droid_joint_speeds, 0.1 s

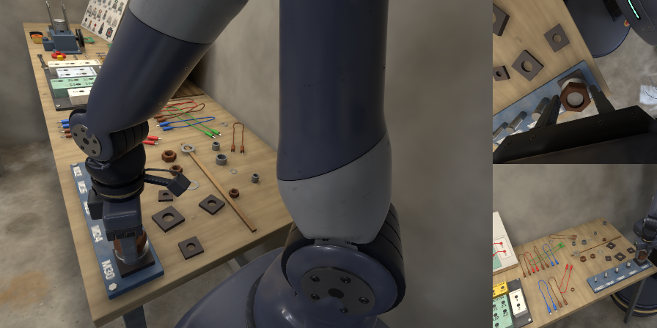R joints -28 27 119 0 34 138, 331 141 75, 1 0 -100, -94 35 -1, 58. Torso joints 550. Base. Camera 14 225 483, 55 -59 -59, -65 -75 15

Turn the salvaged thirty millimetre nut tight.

[0.01, 0.00, -0.01, 0.03, 0.03, -2.15, 0.47, 0.000, 0.000, 0.000, 0.00]
